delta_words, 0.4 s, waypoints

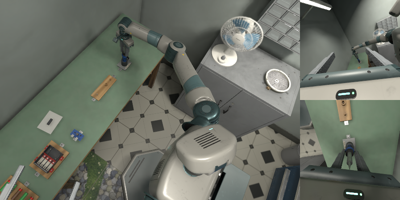R -32 1143 864, -1 100 0, -66 -1 75, 41. L -184 564 17, 25 7 97, 91 32 -26, 128. Base. Camera 2094, 12 91 40, 99 -13 0

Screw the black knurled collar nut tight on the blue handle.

R right 0 ccw 61 L right 0 tipaway 0 B500500500
